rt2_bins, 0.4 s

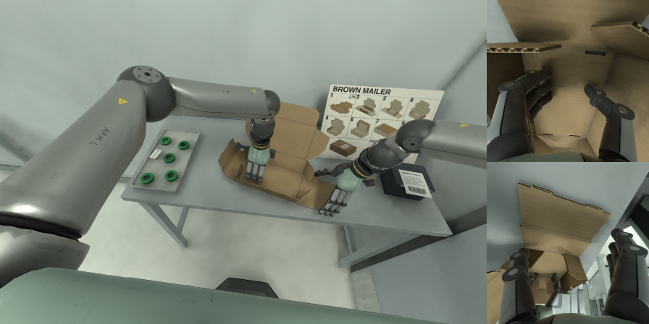R 483 -230 47, 1 37 -93, -99 -10 -5, 126, tips 0 -75 146, 23 74 147, 0 74 146, -23 74 147. L 568 -2 20, -1 -1 -100, 97 -26 -1, 51, tips 0 36 145, 23 -33 146, 0 -33 147, -23 -33 147. Base. Camera 125 6 619, 62 8 -78, 12 -99 0

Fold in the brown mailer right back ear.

0 153 125 141 191 141 112 0 128 128 128 128 128 128 128 128 128 128 128 128 128 128 128 128 128 128 139 128 126 128 128 128 128 128 128 128 128 128 128 128 128 128
